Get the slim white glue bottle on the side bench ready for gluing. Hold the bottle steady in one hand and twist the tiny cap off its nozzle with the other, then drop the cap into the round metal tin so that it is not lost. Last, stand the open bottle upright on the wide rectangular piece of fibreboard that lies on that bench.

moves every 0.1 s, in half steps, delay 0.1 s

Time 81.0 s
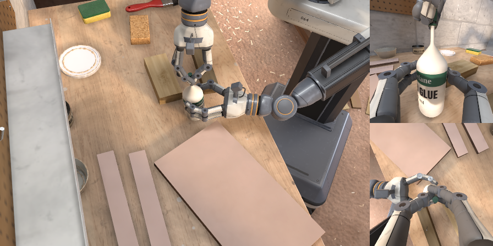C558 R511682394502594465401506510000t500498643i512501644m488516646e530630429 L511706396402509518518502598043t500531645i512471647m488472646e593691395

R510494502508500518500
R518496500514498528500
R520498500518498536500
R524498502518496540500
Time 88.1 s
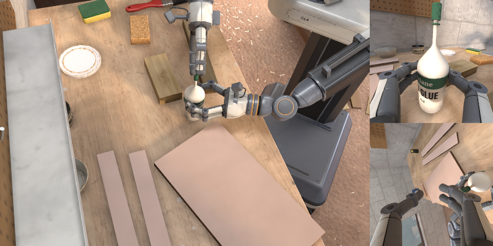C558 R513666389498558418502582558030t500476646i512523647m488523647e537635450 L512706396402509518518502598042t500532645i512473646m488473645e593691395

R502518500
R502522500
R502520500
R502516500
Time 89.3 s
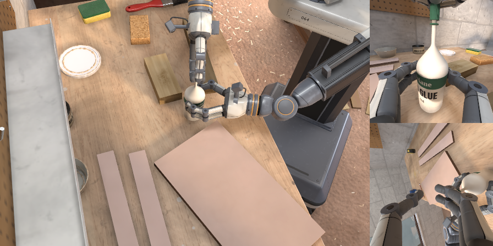C558 R513674389497558419502581558022t500476646i512514644m488515645e537641450 L512706396402509518518502598042t500531644i512472646m488472646e593691395

Ri500516504m500515503 Lt500468488i500528490m500525492
Ri500518504m500516503
Ri500520504m500518503
Ri500521503m500519503
Rt500498500i500524502m500522502
R498506498t500489500i500534501m500533501
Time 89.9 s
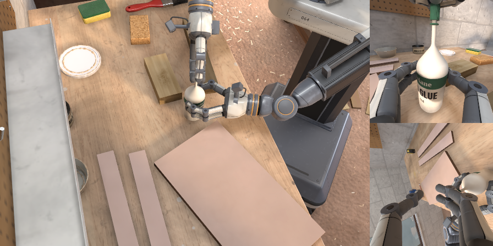C558 R513673389497558419502581558025t500475646i512517646m488518646e537641450 L512706396402509518518502598042t500532644i512472646m488472646e593691395

R498498498t500482500i500545498m500543498
R498490500496500496500t500485500i500546496m500544497
R496484502494502492500i500542494m500540495
R492480504488506480500i500535494m500532495
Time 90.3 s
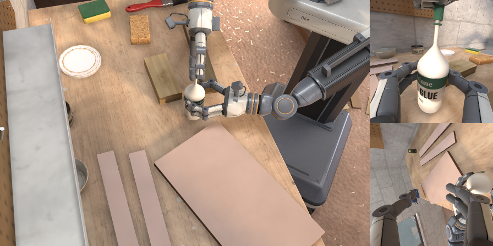C558 R513670389498558418503582558065t500460646i512541646m488542646e537639449 L512706397402508519519504598042t500532645i512473646m488472646e593691396

R488478506482512466500
R484480508475518454500i500517496m500512497
R484484508471524446500i500508498m500503499
R484492510469528442500i500501500m500490502
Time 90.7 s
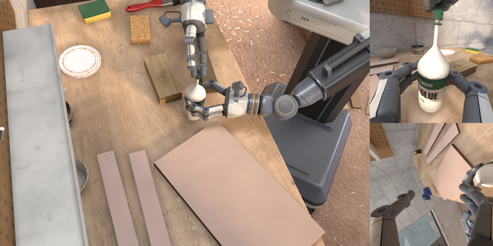C558 R510665390502543410534584541089t500458646i512563643m488566642e531641454 L512706396402508518519503598042t500532645i512474646m488473646e593691396

R486500510467530442500i500496502m500479504
R486506508469530448500i500493502m500479504
R488508508473528456500i500489502m500484502
R490506506482520468500i500485502
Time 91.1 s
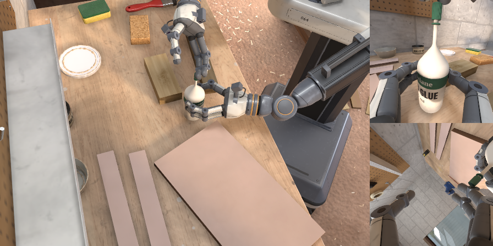C558 R506665391497525403566574516077t500458646i512557645m488547646e532649458 L512706396402509518519502598042t500532645i512473646m488473646e593691395

R492504504488512480500i500486502
Ri500490501
R500500500498502498500
hold
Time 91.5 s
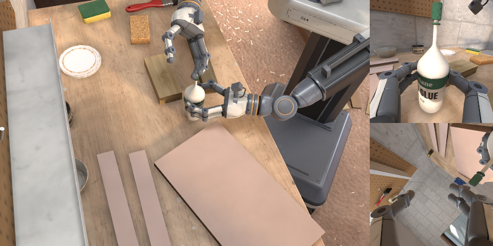C558 R505666392492517402575566505067t500458646i512542647m488542646e534654460 L512706396402509518519502598042t500532645i512473646m488473646e593691395

hold
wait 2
Ri500482500
Ri500483500
Ri500477496
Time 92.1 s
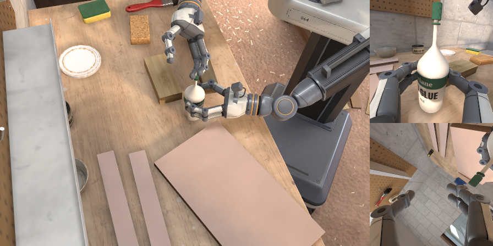C558 R505666392492517402575566505061t500458646i512530647m488541646e534654460 L512706396402509518519502598042t500532645i512473646m488473646e593691395

Ri500478494
Ri500479493
Ri500482494
Ri500484494
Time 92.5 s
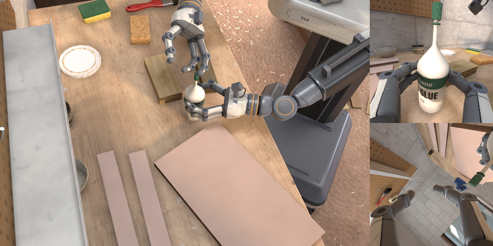C558 R505666392492518402575566505049t500458646i512506640m488541646e534654460 L512706396402509518519502598042t500532645i512473646m488473646e593691395

Ri500488496
hold
Ri500497499
hold
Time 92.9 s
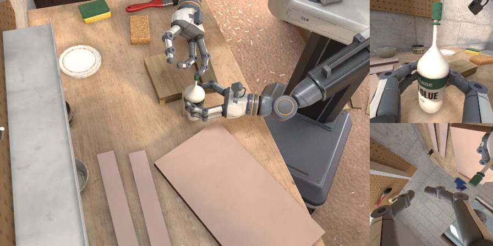C558 R505666392492518402575566505044t500458646i512495636m488541646e534654460 L512706396402509518519502598042t500532645i512473646m488473646e593691395

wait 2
R506506502502498500500
R508516504504496502500
R508524504
R506528502
R504526502
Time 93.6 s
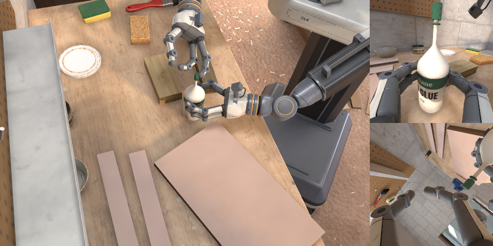C558 R506670392493519402575566508044t500458646i512495636m488541646e534657460 L512706396402509518519502598042t500532645i512473646m488473646e593691395

R502524500
R502520500
R502516500
R502510502
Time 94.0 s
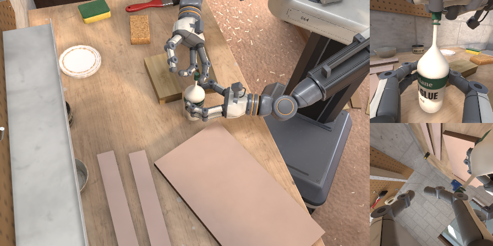C558 R506676392493519402575566508044t500458646i512495636m488541646e534661460 L512706396402509518519502598042t500532645i512473646m488473646e593691395

R502504502
R502502500
hold
hold
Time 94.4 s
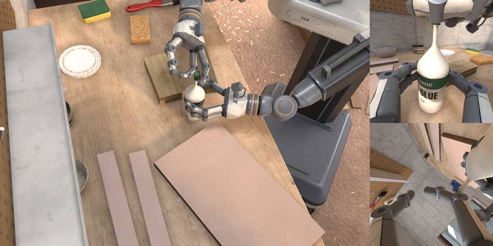C558 R506677392493519402575566508044t500458646i512495636m488541646e534662460 L512706396402509518519502598042t500532645i512473646m488473646e593691395

hold
R500494500500500504500i500544510
R498492498502500508500
R498490498502498510500
R500490498502498512500i500528501
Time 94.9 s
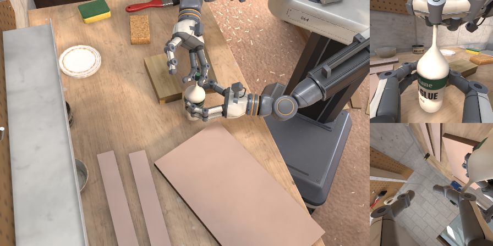C558 R506676392492520402572569508058t500458646i512522645m488543646e534661460 L512706396402509518519502598042t500532645i512473646m488473646e593691395

R500490498502498512500i500527501
R502492498504498510500i500528500m500493501
R504494498502498508500i500527499m500490501
R504494498502500506500i500527498m500487501
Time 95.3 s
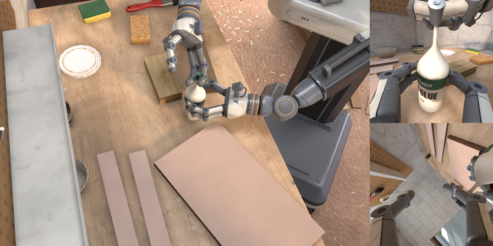C558 R505675392492522403566574511067t500458646i512532647m488550646e534659459 L512706396402508518519503598042t500532645i512473646m488473646e593691396

Ri500528498m500484501
R504496500i500528497m500482501
R504496500500500500500i500529496m500480500
Ri500529496m500477500
Ri500530496m500475500
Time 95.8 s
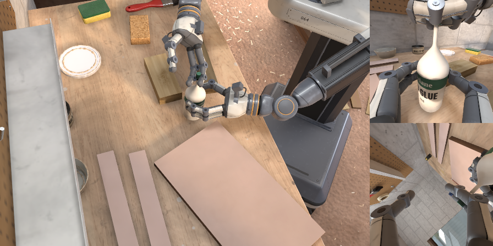C558 R505674391492522403564576511069t500458646i512536647m488552646e534658459 L512706396402508518519503598042t500532645i512473646m488473646e593691396

Ri500530495m500473500
Ri500531495m500472499
Ri500532494m500470499
R504498500500500500500i500533494m500468498
R508494498502496508500i500534494m500467498
R510492498504492516500i500536494m500466498
R514488496506490522500i500537494m500465498
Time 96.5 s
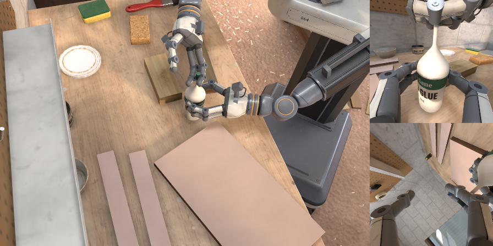C558 R505673391493523403558580514068t500458646i512536647m488549645e534657459 L512706396402508519519503598042t500532645i512473646m488473646e593691396

R516486496506490526500i500537493m500463497
R516486496504490524500i500537493m500462497
R514488496504490520500m500461497
R510490498502494512500i500535492m500460496
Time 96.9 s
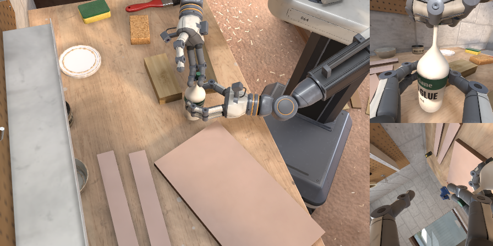C558 R508672390495525403543588520069t500458646i512540647m488548645e534656458 L512706396402509519519503598042t500532645i512473646m488473646e593691396

R508492500i500535492m500460496
Rm500459495
hold
Rm500459494
hold
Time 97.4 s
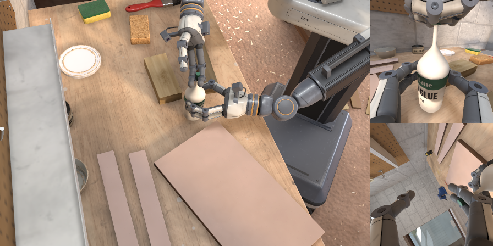C558 R508672390496525403539590521069t500458646i512541647m488546645e535655457 L512706396402509519519503598042t500532645i512473646m488473646e593691395

Rm500459494
R504494504
R502494506i500533492
R502494508m500459494
R502494508
R504494508
